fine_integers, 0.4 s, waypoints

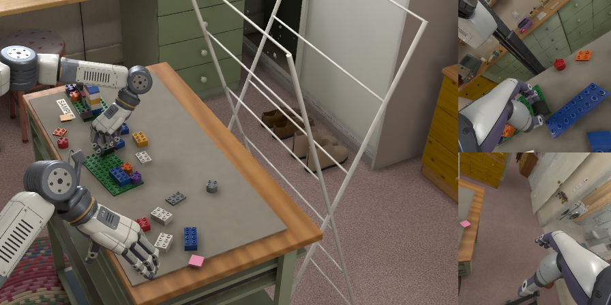R 616 -107 295, 0 0 -100, 100 0 0, 96, tips 15 -12 123, 21 106 124, 4 106 125, -13 107 122, -28 104 102. L 412 563 42, -2 -1 -100, 74 67 -2, 29, tips 15 -25 124, 24 -69 126, 6 -68 126, -10 -41 61, -22 -40 55. Base. Camera 855 -947 1214, -5 79 -61, 100 9 4
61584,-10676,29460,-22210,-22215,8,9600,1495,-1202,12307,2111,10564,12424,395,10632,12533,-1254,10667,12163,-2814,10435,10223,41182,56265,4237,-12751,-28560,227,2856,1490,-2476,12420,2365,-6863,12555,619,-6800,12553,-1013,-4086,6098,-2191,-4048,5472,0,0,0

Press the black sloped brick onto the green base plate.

61549,-10677,29482,-22209,-22216,3,9600,1492,-1200,12307,2112,10562,12425,393,10631,12533,-1256,10666,12164,-2816,10434,10224,41114,56241,3901,-12730,-28583,193,1384,1590,-2880,12418,2353,-6729,12531,612,-6504,12470,-1025,-4105,6171,-2155,-4054,5454,3,-3,-3
